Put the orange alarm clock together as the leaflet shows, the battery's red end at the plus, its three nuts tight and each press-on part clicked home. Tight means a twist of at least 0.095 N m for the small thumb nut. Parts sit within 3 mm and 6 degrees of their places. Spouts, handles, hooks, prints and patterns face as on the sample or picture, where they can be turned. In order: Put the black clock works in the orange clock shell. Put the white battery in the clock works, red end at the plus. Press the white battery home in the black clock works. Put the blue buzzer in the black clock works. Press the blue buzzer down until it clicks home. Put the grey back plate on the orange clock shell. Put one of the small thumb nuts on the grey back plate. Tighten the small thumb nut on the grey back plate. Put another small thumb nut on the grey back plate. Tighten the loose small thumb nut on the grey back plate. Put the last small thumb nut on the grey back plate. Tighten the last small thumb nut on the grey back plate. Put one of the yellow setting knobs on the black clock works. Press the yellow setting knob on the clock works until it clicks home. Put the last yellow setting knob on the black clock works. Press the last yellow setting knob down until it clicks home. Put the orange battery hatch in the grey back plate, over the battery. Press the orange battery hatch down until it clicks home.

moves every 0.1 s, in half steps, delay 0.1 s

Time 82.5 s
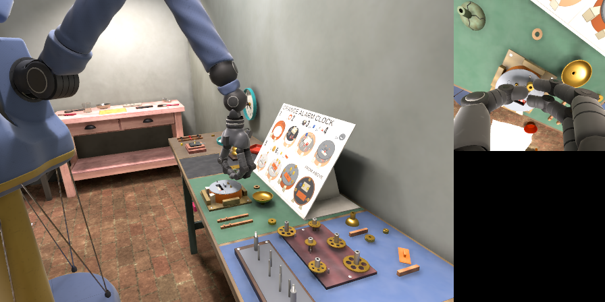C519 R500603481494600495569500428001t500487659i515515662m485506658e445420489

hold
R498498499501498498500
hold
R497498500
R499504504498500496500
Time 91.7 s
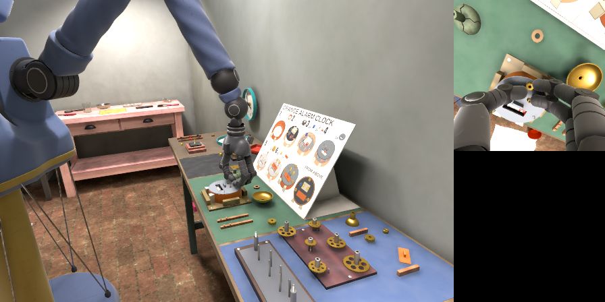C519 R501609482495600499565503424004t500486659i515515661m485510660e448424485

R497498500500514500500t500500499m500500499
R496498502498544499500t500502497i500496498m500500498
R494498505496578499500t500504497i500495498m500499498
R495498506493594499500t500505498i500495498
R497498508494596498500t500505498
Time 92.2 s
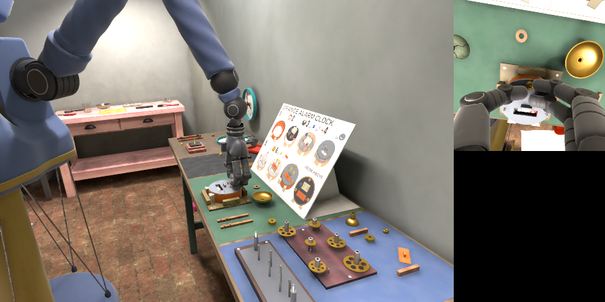C519 R500609483495600499519500402003t500486658i515514660m485508659e446426478

R499498507496596499500t500506497i500494497m500498499
R501498506496596499500i500493497
R501498506494598501500t500506497i500492496m500498499
R502498504494596501500
R502498504496596499500
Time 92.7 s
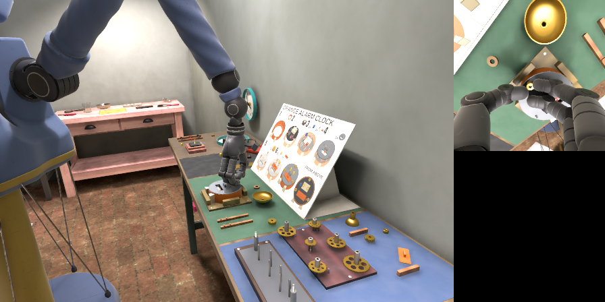C519 R501609485495600499432495427001t500487658i515515661m485506658e445430465

R503498502494598498500
R504498501494598501500
R504500501494602501500
R504500498493602499500
R502498497494600501500
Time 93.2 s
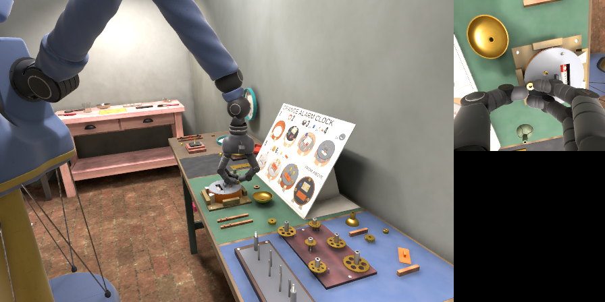C519 R503609486495600498401495514001t500487658i515515661m485506658e444436454

R502498497496600499500
R502500494494600498500e503542457
R501500493494600501500
R501498493494600501500
R498498493494602501500
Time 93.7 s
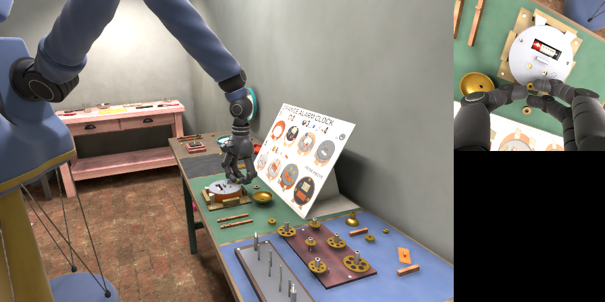C519 R505609484494600499456498590001t500487659i515515661m485506658e442444442

R498498493494600498500
R495498494494600498500
R493498492496596499500
R492498494494596501500
R492498494494596501500
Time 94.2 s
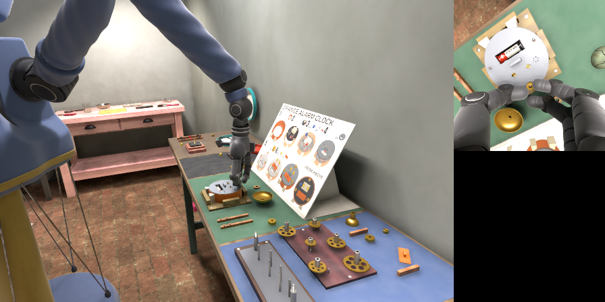C519 R504609482494600500548503588001t500487659i515515661m485506658e439452432

R492498497496596499500
R491498498496596499500
R491498498494596501500e500540474
R490498500494596501500e502540478
R492498501494594501500e500536480
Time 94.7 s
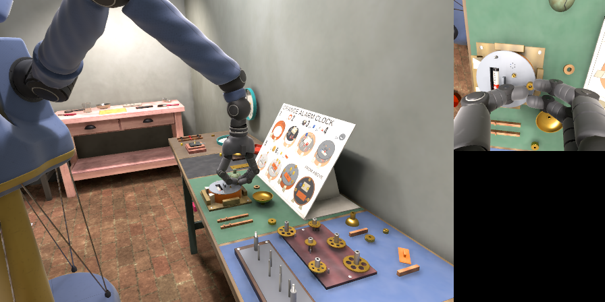C519 R503609481495600500599505514001t500487659i515515660m485506658e436460423

R493498502496570499500
R496498502497530500500
hold
R497498500500500500500
hold
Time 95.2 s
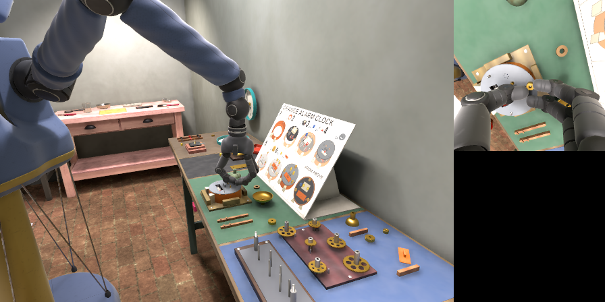C519 R502609481495600500598505482001t500487659i515515660m485506658e436463421

R497498500500498500500t500503498i500496498
R497498500500494500500t500499500i500499500
R500498500500470500500t500498500i500502500m500502500
R503498500503434500500t500496500i500503500m500503500
R504498501503412500500t500495500i500505500m500505500
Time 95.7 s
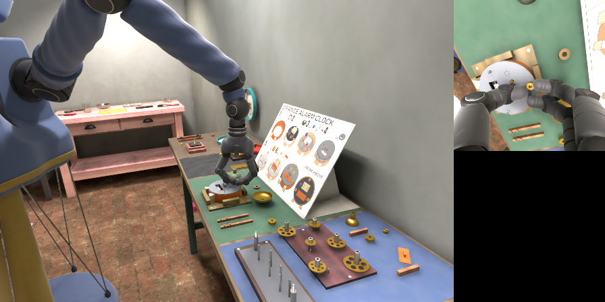C519 R503609481495600499598505517005t500484659i515517660m485508657e436460423

R506498502503406500500
R506498505506404499500i500502500m500505501
R505498504506402499500i500498500m500505502e515484527
R502496504506402499500m500505502
R502496507504404501500
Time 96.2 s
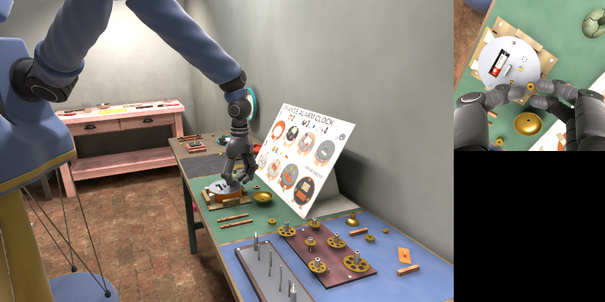C519 R504609482495600499545503589012t500481659i515518660m485515659e439453431

R502498507504404501500m500503501
R501498508506404499500
R499496507506404499500
R498496506506402499500
R495498506504402501500
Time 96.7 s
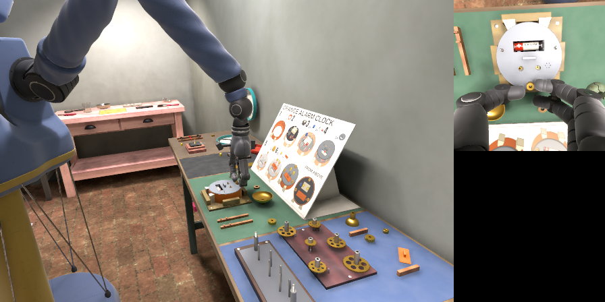C519 R505610484495600499463499593013t500481659i515517660m485517660e442445441

R494498505504404501500
R494496505507404501500
R494496505507402501500
R492496504506404499500e513488535
R490496503506404499500e511488534
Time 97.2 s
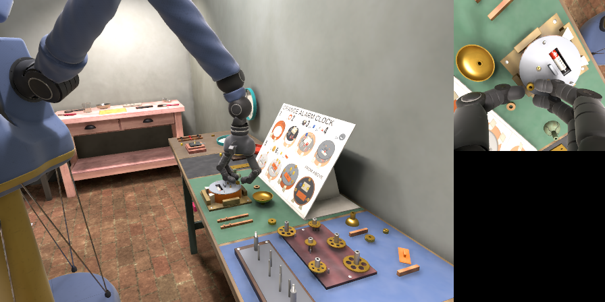C519 R503610485494600499403495525013t500481659i515517660m485517660e443437452

R492496501506402499500e512486540
R491498498504402501500
R491496498504404501500
R492496497506404499500
R491496495506404499500
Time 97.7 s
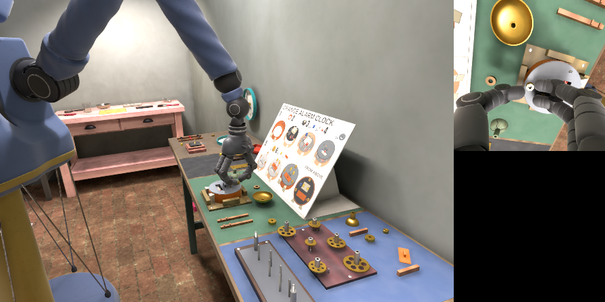C519 R502609485495600498423495436013t500481659i515517660m485517660e445431464

R492496494507404501500
R495496494506404502500
R496498492506402499500
R498498493506404499500
R499496492506402499500
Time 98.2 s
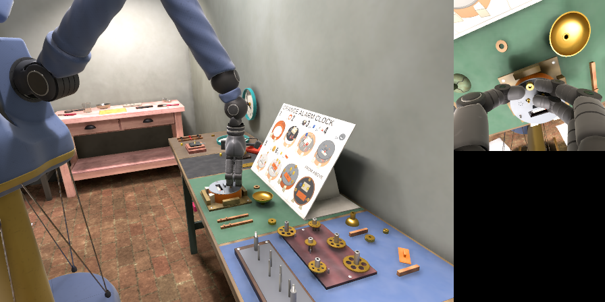C519 R501610484495600498507499400013t500481659i515517660m485517660e446426477

R499496492506402499500
R499496492504404501500e516504538
R499498494504430501500
R498498496503470500500
hold
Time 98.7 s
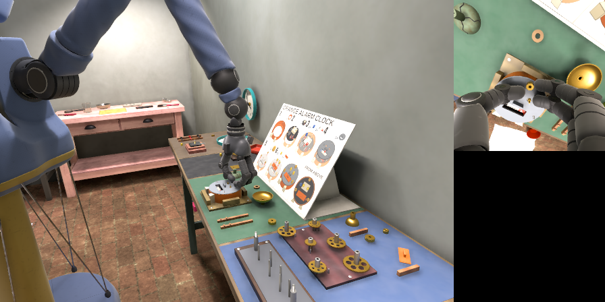C519 R501610482495600498569502428013t500481659i515517660m485517660e448424486

R497496498500500500500
hold
Rt500501500i500499500m500499500
R497498500500502500500t500506500i500495500m500495500
R499498502500506500500
R499496502500508500500i500495500m500495500
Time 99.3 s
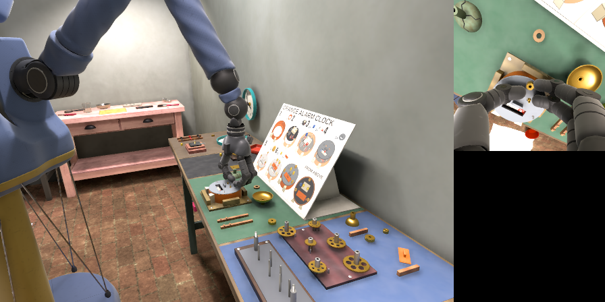C519 R501609482495600498567502426005t500486659i515514661m485513660e448425485

R497496500500508500500t500501500i500500499m500495500
R497496500500506500500t500499499i500501499m500495500
R497498500500506500500t500500499i500498499m500501500
R496498502498532499500t500502498i500496498m500500499
R496496505497568498500t500503499i500495499m500500499
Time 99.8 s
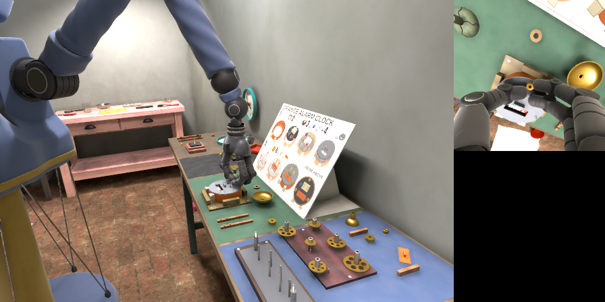C519 R501609483495600499556502417004t500486658i515514660m485510660e448425483

R496496505496588499500t500503498i500495498
R496498505496594499500t500504498
R498498506496596499500i500494497m500498499
R499498507496598499500t500505498
R501498506496596499500t500505497i500493497m500498499
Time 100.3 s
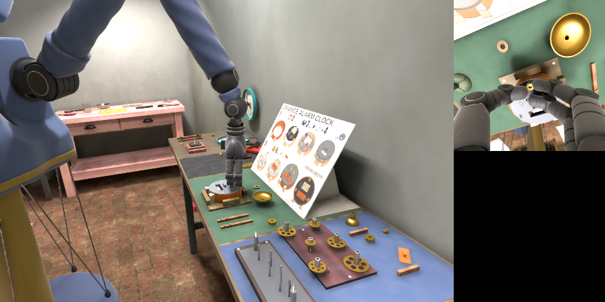C519 R501609484495600499470498405002t500486658i515514661m485508659e445427470

R501498506494596501500m500498499
R502498504494596501500t500506497i500492496m500498499
R504498505496598499500
R505498504496600499500
R504498501494600501500
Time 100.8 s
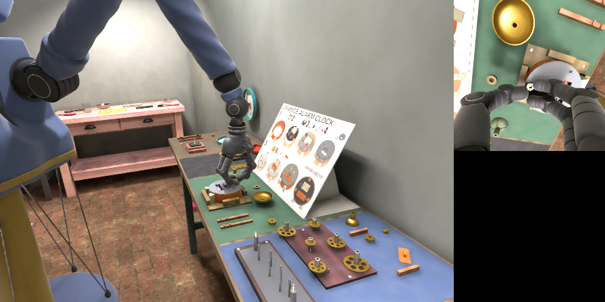C519 R502609485495600499405495469001t500487658i515515661m485506658e444433458

R504498501494598501500
R504498501493600499500
R504498498493600499500
R502498497496600499500
R504498495496602499500
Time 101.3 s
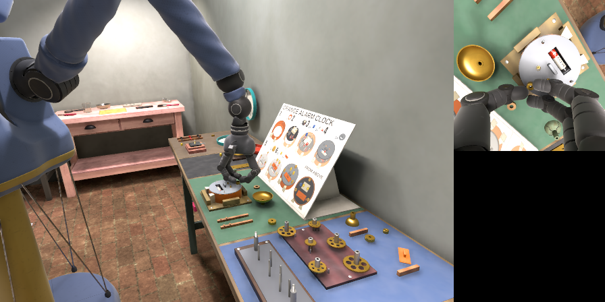C519 R504609485495600499426497568001t500487658i515515661m485506658e443440447

R502498494494600501500
R501498496493600499500e503542464
R499498494493600499500
R498498493496600499500
R498498493496598499500t500506497i500490496m500499500
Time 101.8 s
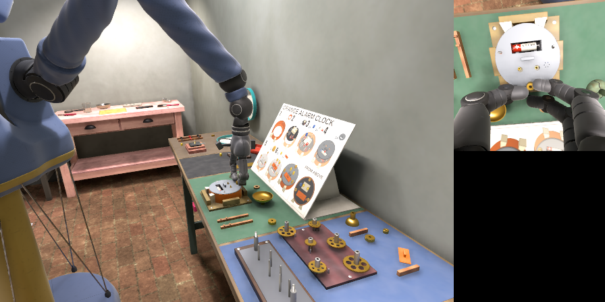C519 R505609483495600499505501600001t500487659i515515661m485506658e441449436

R495498494494596501500
R495498496494594501500
R495498496493596499500
R492498497493596499500
R491498498496594499500
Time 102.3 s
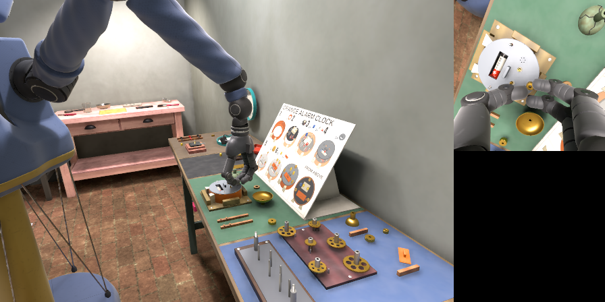C519 R504609482495600499583505556001t500487659i515514661m485505658e438456428

R491498498496596499500
R490498500494596501500
R492498501494584501500e502534481
R496498502497546500500
hold
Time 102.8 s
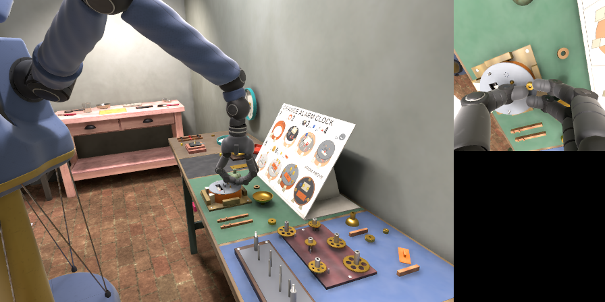C519 R502609481495600499598505483001t500486659i515514661m485505658e436463422

Ri500491495
Rt500505497i500493496m500502501
Rt500504497
Rt500503498i500495497m500502501
R497500500t500501499i500498499m500501500
R497500500500494500500t500499500i500501500m500499499
R498500499501464498500t500498500i500502500m500500499
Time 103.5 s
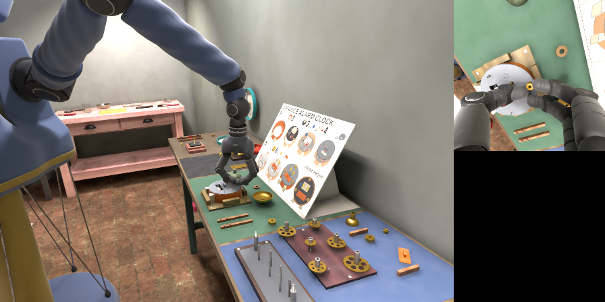C519 R502609481495600499599505484002t500486659i515514661m485507658e436463422

R503500500503428500500t500497500i500503500m500502499
R504498501504408501500t500495500i500504500m500504500
R505496504506404499500i500504500m500508501
R505496504506404499500t500498500i500502500m500508502
R504496505506402499500i500499499m500506502e516486528
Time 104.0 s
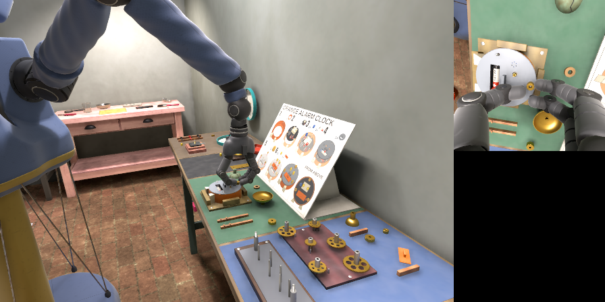C519 R504610481495600499584505555012t500481659i515519661m485512658e438455429

R504498505506404499500
R502498504506402499500i500498499m500502501
R501498506506404499500
R499496507506404499500
R498496509504404501500
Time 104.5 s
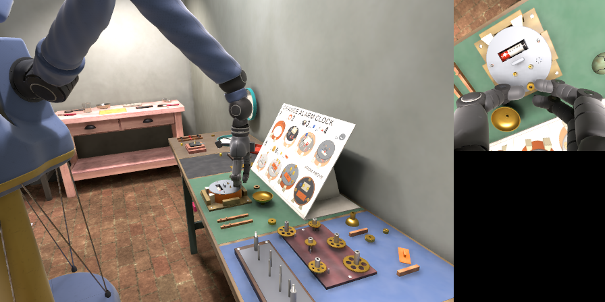C519 R505610483495600499505501600013t500481659i515517660m485516660e441448437

R497496508504402501500
R495498506506402499500
R495498506506404499500
R494496505506404499500
R494496505506404499500
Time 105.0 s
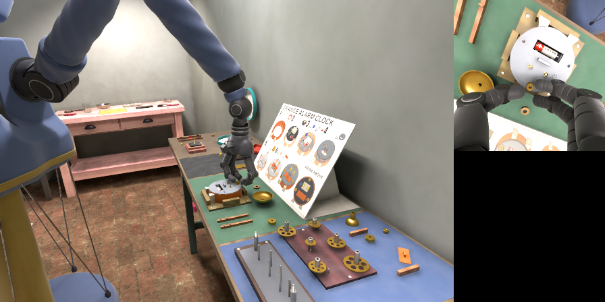C519 R504610485495600499422496563013t500481659i515517660m485517660e443440448

R492496504506402499500
R492498501506404499500e511488534
R492498501506404502500
R490496500506404502500
R491496498506402499500
